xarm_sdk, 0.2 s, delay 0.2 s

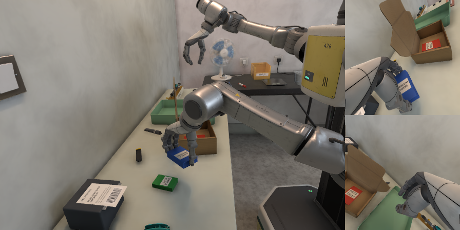R 597 -194 1105, 0 0 -100, 100 0 0, 24, tips 15 31 135, 25 71 135, 6 71 135, -11 72 131. L 685 263 881, 3 -1 -100, -60 80 -2, 83, tips 11 -3 134, 25 -102 136, 7 -102 135, -11 -102 131. Base. Camera 678 844 1257, 5 -93 -38, -100 -2 -9
right.set_servo_cartesian([596.9, -193.7, 1105.1, -180.0, -0.1, 90.1])
right.set_gripper_position(197)
right.move_thumb(15.2, 30.6, 134.5)
right.move_index(24.6, 70.8, 135.1)
right.move_middle(6.4, 70.7, 135.2)
right.move_ring(-11.2, 71.6, 131.4)
left.set_servo_cartesian([685.2, 262.9, 881.3, -178.8, 1.0, -142.9])
left.set_gripper_position(680)
left.move_thumb(10.8, -2.8, 133.6)
left.move_index(25.1, -101.9, 135.7)
left.move_middle(6.6, -102.1, 135.0)
left.move_ring(-11.1, -101.9, 130.9)
base.move(0.0, 0.0, 0.0)

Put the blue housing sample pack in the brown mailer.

right.set_servo_cartesian([596.8, -193.7, 1105.2, -180.0, 0.0, 90.1])
right.set_gripper_position(194)
right.move_thumb(15.4, 30.6, 134.6)
right.move_index(24.7, 71.0, 135.2)
right.move_middle(6.4, 70.9, 135.3)
right.move_ring(-11.2, 71.7, 131.4)
left.set_servo_cartesian([621.2, 190.9, 898.8, -179.1, 0.1, -159.8])
left.set_gripper_position(557)
left.move_thumb(10.3, -15.8, 133.6)
left.move_index(24.8, -96.8, 136.4)
left.move_middle(6.5, -98.3, 135.0)
left.move_ring(-11.1, -99.1, 131.0)
